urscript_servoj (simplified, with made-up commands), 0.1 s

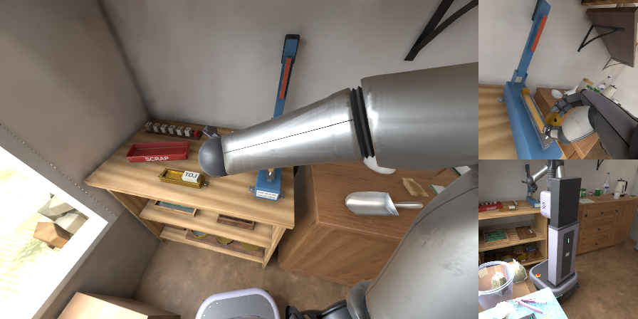R joints 161 14 44 123 -81 -87 158, 442 -112 968, 46 -15 -87, 23 -93 28, 21, tips 13 22 104, 20 55 105, 5 56 105, -9 37 47. Torso joints 609. Base. Head -7 46. Camera 130 -11 1283, 69 -8 -72, -12 -99 0
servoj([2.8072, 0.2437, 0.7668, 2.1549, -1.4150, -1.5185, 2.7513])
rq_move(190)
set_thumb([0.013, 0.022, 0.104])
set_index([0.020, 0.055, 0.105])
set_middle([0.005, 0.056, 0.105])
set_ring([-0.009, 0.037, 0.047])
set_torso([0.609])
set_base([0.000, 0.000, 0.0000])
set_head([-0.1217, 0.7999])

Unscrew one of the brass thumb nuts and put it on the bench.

servoj([2.6630, 0.2272, 0.7940, 1.9951, -1.3768, -1.5016, 2.5865])
rq_move(237)
set_thumb([0.014, 0.032, 0.102])
set_index([0.020, 0.051, 0.103])
set_middle([0.006, 0.051, 0.103])
set_base([0.000, 0.000, 0.0001])
set_head([-0.1229, 0.7993])
